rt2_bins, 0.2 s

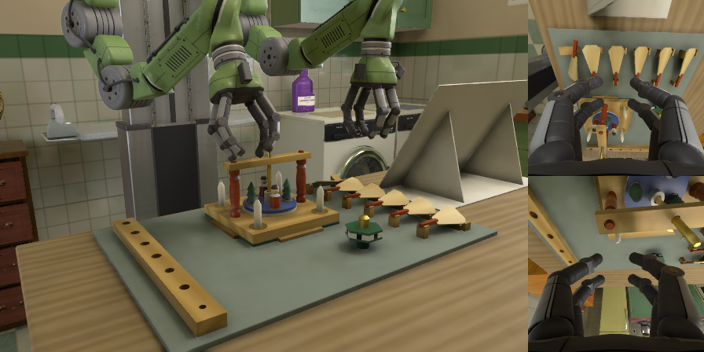R 495 -75 171, 42 -3 -91, 6 100 0, 37, tips 18 -26 147, 18 27 147, -18 26 146, -18 -26 147. L 478 227 173, 0 -7 -100, 100 0 0, 38, tips 18 27 147, 18 -27 147, -18 -27 147, -18 27 147. Base. Camera 1112 -437 309, -82 52 -25, 54 84 -1

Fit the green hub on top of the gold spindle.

0 162 138 116 129 129 134 179 128 128 128 128 128 128 128 128 128 128 128 128 128 128 128 128 128 128 178 128 128 128 128 128 128 128 128 128 128 128 128 128 128 128
